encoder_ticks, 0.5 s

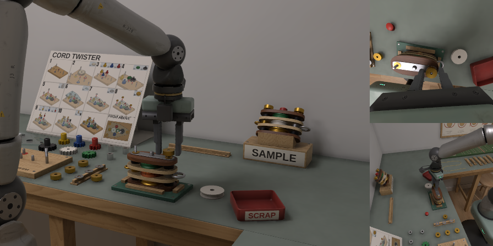R joints 10 4 -16 115 1 61 139, 401 -167 106, 0 0 -100, 25 -97 0, 35. Torso joints 361. Camera -512 -651 435, 87 42 -25, 44 -90 1
2159,2093,1869,3353,2062,2747,3632,35,361

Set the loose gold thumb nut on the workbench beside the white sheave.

2163,2093,1873,3353,2061,2747,3551,0,361
